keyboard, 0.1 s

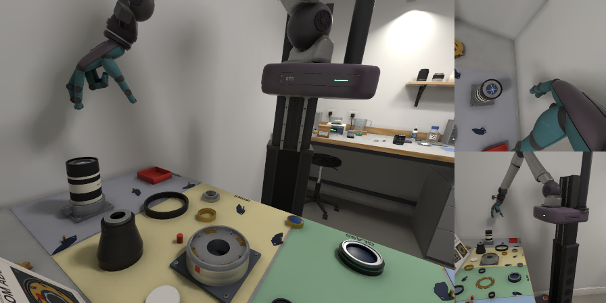R -295 29 511, 10 98 17, -93 16 -33, 96, tips 15 -12 123, 23 106 124, 6 106 125, -10 40 66, -21 39 60. Base. Camera 281, 2 26 97, 100 -6 0

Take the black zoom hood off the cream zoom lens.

> a2 r2 s13 k2 e1 j1
